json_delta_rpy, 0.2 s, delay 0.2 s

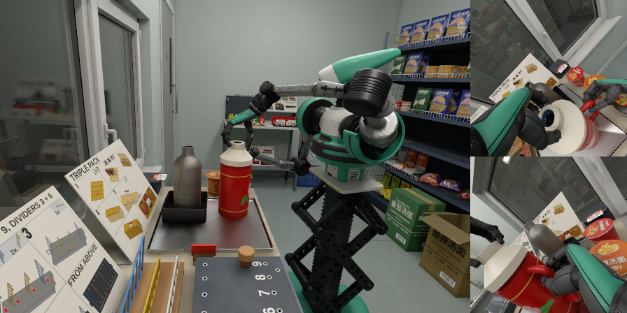R 466 -45 159, 12 98 -13, 99 -12 0, 4, tips 15 37 124, 21 56 125, 4 56 125, -12 57 122, -28 59 109. L 476 40 289, 0 1 -100, -93 36 0, 50, tips 17 -15 124, 22 -80 125, 3 -81 125, -13 -72 121, -28 -75 109. Base. Camera 702 979 519, -22 -93 -28, -98 21 6

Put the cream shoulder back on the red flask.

{"right": {"grip": 0.03, "thumb": {"thumb_x": 0.8, "thumb_y": 1.0, "thumb_z": 0.0}}, "left": {"position": {"x": -0.6, "y": 1.5, "z": -0.1}, "rotation": {"roll": 0.1, "pitch": -0.1, "yaw": -21.2}, "grip": 0.37}}
